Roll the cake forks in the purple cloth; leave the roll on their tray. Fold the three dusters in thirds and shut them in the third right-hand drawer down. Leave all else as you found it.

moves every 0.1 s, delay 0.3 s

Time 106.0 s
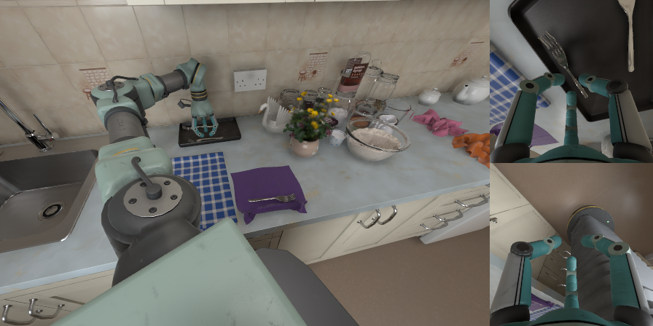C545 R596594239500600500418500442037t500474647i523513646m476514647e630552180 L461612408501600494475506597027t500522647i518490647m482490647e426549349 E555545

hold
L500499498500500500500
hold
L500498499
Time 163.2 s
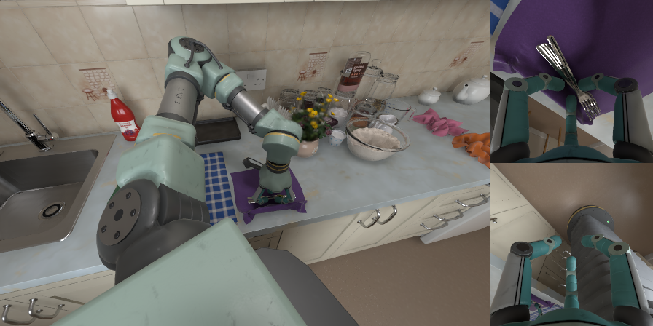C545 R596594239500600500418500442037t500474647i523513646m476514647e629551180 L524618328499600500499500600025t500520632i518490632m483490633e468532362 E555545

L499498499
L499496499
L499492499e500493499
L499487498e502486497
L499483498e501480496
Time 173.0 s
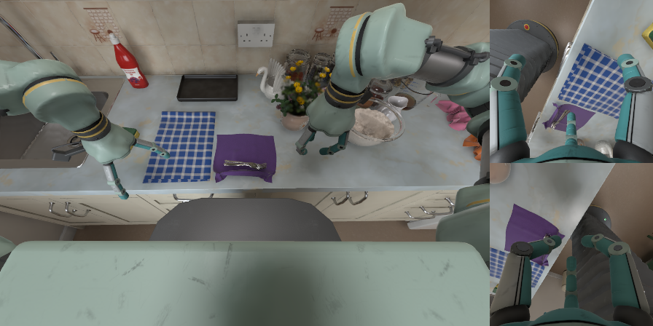C560 R546589314500600500500500400037t500474647i523513646m476514647e614546307 L428602306499600500416499554142t500582647i571459647m429459646e372515274 E500560

L478497495501494500500e488505476
L477497493501494500500e488506474
L478498492501494499500e488508473
L479500491501493498500e488510471
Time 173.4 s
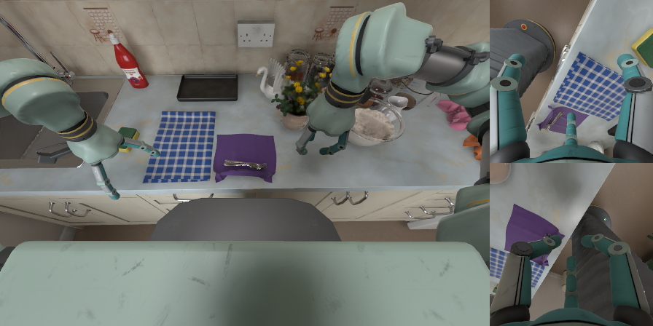C560 R546589314500600500500500400037t500474647i523513646m476514647e614545307 L421601306498600503413497549142t500582647i571459647m429459646e368516266 E500560

L481502490501493497500e489515472
L484505490501494496500e489520473
L488507490501495496500e490523476
L492510490501496494500e492527478
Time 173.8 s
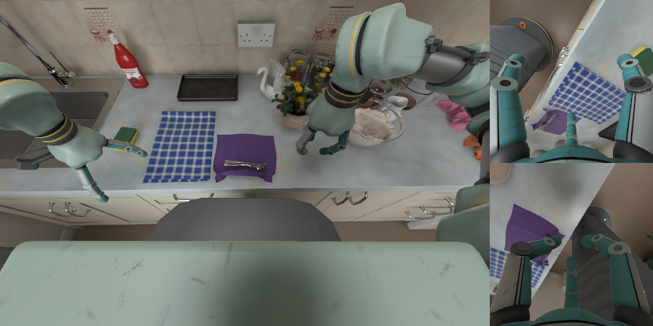C560 R546589314500600500500500400037t500474647i523513646m476514647e614546308 L413601303501600504409499541142t500582647i571459647m429459646e363521255 E500560

L497512491500497493500
L502514492500499492500
L507514493500501492500e496538489
L513516495500502491500e496542491
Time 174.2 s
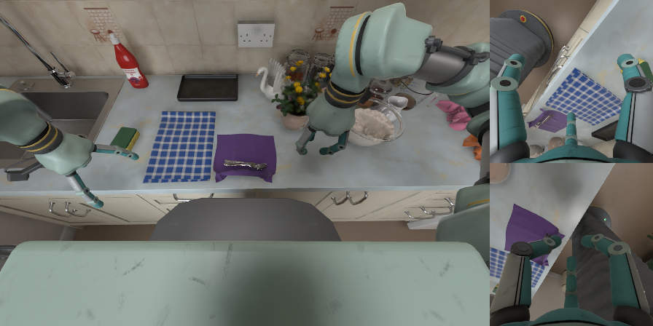C560 R546589314500600500500500400037t500474647i523513646m476514647e614546308 L410604300506600505407504536142t500582647i571459647m429459646e360531246 E500560

L519516497500504490500
L525516500500506490500e501546504
L531514503501509490500e503543510
L535513505501511490500e507537519
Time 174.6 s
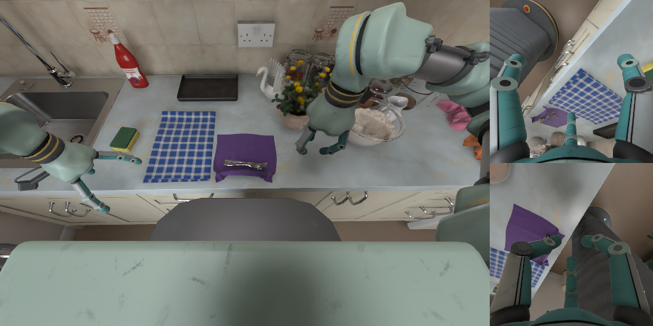C560 R546588314500600500500500400037t500474647i523513646m476514647e614545308 L413609299517598505408514537142t500582647i571459647m429459646e358545243 E500560

L541512507502513490500e510543524
L543509509502515492500e512540531
L545505510502517493500e514534537
L546503510503518494500e517529541
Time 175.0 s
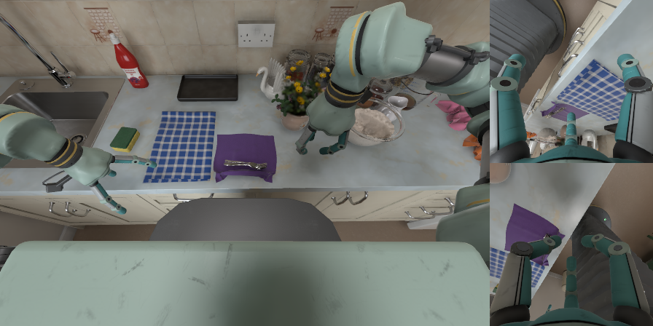C560 R546589314500600500500500400037t500474647i523513646m476514647e614546308 L424615301529596503415525547142t500582647i571459647m429459646e360559247 E500560

L545500510503519496500e519523545
L544498510504520497500e521518546
L542496509504521499500e523509550
L540494508504521501500e524504550
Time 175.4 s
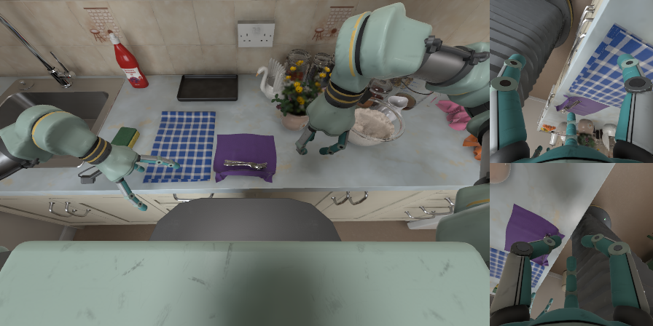C560 R546589314500600500500500400037t500474647i523513646m476514647e614546308 L441618304538593498430530565142t500582647i571459647m429459646e366570260 E500560

L537493507505521503500e525497550
L534492506505521504500e525493548
L529492506505520505500e525487545
L525492505505519506500e525485542
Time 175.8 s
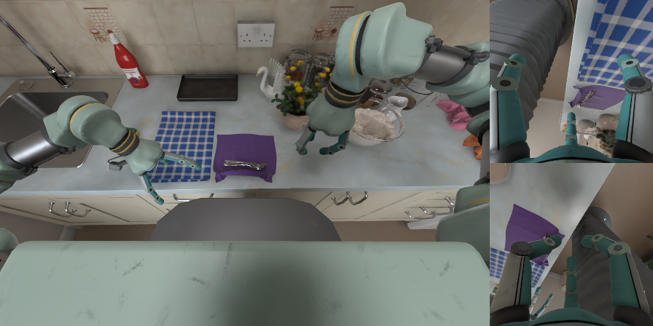C560 R546589314500600500500500400037t500474647i523513646m476514647e614545307 L453617307537593493447527580142t500582647i571459647m429459646e373572277 E500560

L521492505506518507500e525480539
L518492505506517508500e526478537
L514492505506516509500e523475533
L511492505505515509500e522476529
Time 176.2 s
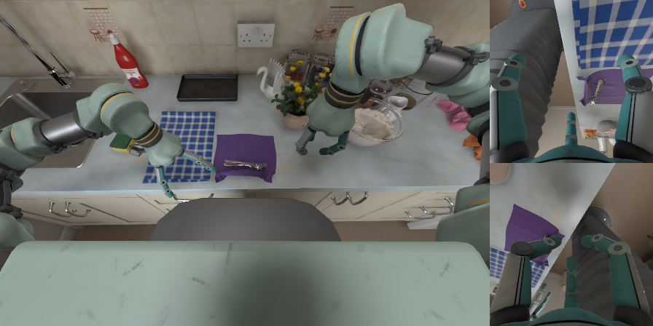C560 R546589314500600500500500400037t500474647i523513646m476514647e614546307 L463615310529595491466519592142t500582647i571459647m429459646e382567292 E500560

L508492505505513509500e520475525
L506492505505512509500e519476522
L503493504505510509500e519477519
L502493504504509508500e515480515
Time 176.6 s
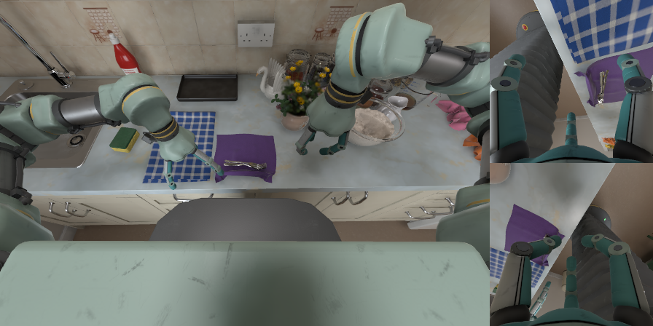C560 R546589314500600500500500400037t500474647i523513646m476514647e614545307 L467612312517598493484510598142t500582647i571459647m429459646e390558303 E500560

L501494504504508507500e513482512
L500494503503506506500e512482510
L500496502503505505500
L500497501502503503500
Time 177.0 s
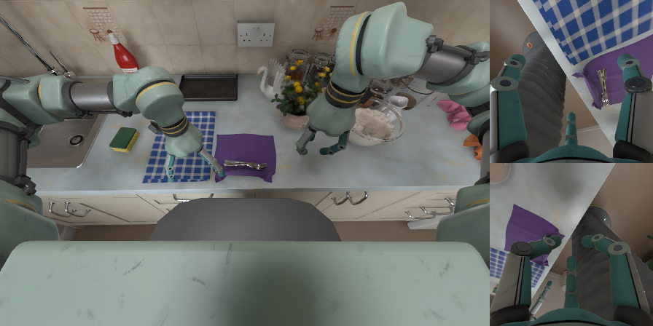C560 R546589314500600500500500400037t500474647i523513646m476514647e614545307 L468610314506600497495504600142t500582647i571459647m429459646e395551309 E500560

L500497500501502502500
hold
hold
hold
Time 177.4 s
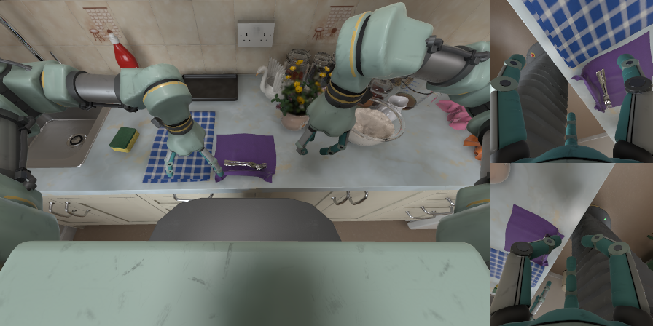C560 R546588314500600500500500400037t500474647i523513646m476514647e614545307 L468609315501600500501500600142t500582647i571459647m429459646e398547311 E500560

L500499499
Rt500505500i496498500m504497500 Lt500494500i495503500m505503500
R498502499 L501500499t500488500i490506500m511506500
R496505498t500505500i496498500m505497500 L502501498t500488500i490506500m510506500
R493508498t500501500i500499500m501499500 L504503498t500491500i491505500m510506500
R492510498t500507497i492495496m509495496 L505505497t500494500i491505500m510506500
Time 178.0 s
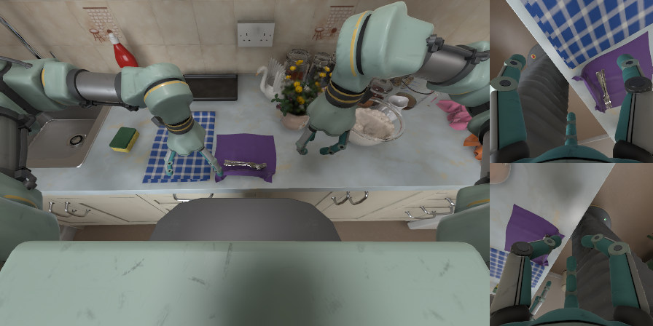C560 R546589314500600500500500400031t500477647i521512646m479512647e614545307 L468609315500600500501500600135t500576647i565462647m435462647e398546311 E500560

R491511498t500501500i499500500m501500500 L506506497t500495500i491505500m510506500
R491512498t500507497i491495496m510495495 L505505497t500495500i491505500m510506500
R491512498t500513494i484491491m517491490 L505505498t500493500i491505500m510506500
R491513498t500498501i502501501m499501501 L505505497t500492500i491506500m510506500
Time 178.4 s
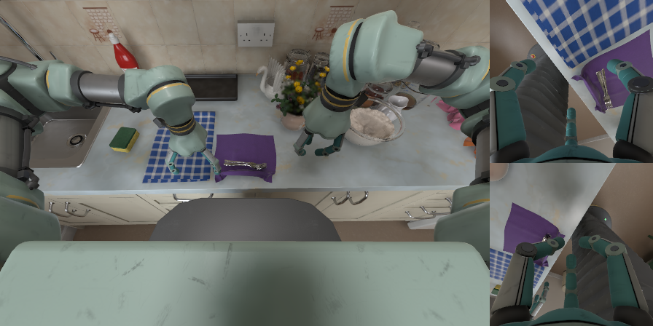C560 R544592314500600500500500400019t500482645i516509645m485509645e612548309 L470611315500600500501500600109t500565647i554469647m447470647e400548312 E500560

R491512498i507504505m492505505 L506506497t500492500i491506500m510506500
R491512498 L506505497t500492500i490506500m510506500
R491512498 L506505498t500492500i490506500m511506500
R491512498m498501501 L505505498t500492500i489506500m511506500
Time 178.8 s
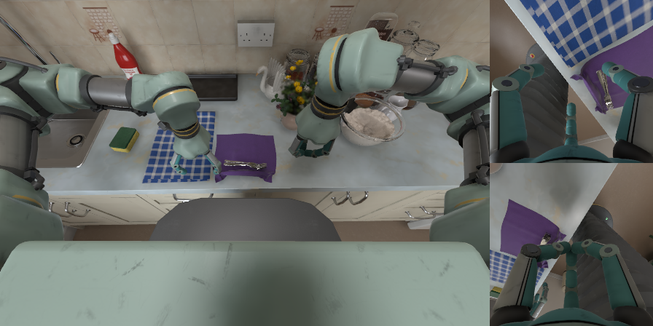C560 R541596314500600500500500400008t500486644i510506643m491505642e609552311 L471612314500600500501500600089t500557647i544474647m458476647e402550313 E500560

R491512498 L505506497t500489500i489506500m511506500
R491512498 L505506497t500488500i489506500m511506500
R491512498 L506505497t500488500i488506500m511506500
R491512498e490517502 L506505497501499500500t500487499i490506499m505503499
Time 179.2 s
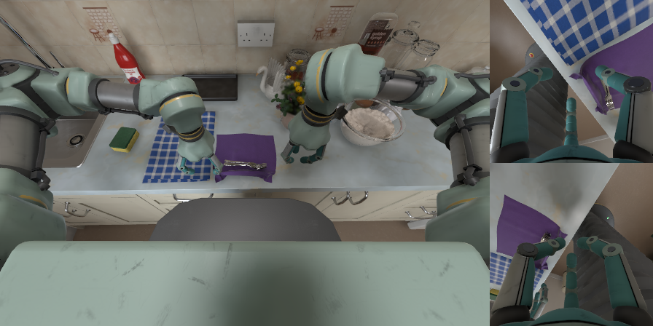C560 R538601313500600500500500400023t500481646i517510647m483510647e606556312 L473615314500600500501500600064t500547647i532481647m470483647e404551314 E500560

R491512498 L506505497t500487499i494503499m505503499
R491512498 L505505497t500487500i496502500m503502500
R490512498 L505505497t500498499i495503498m505503498
R491512498 L505506498t500501500i499501500m500501500
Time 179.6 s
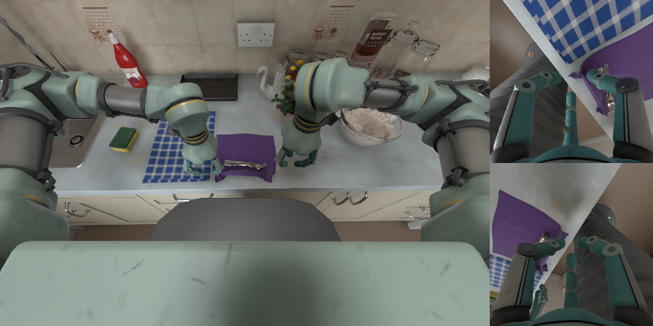C560 R535606313500600500500500400023t500481646i517510647m483510647e603561313 L475618313500600500500500600033t500529647i519489647m481489646e406553315 E500560

R491512498 L505506498t500497499i497502499m502501499
R491512498 L505506498t500487496i489507494m511506494
R491512498 L504506497t500480492i479512487m521512488
R491512498 L503507497t500500501i504498502m497498502
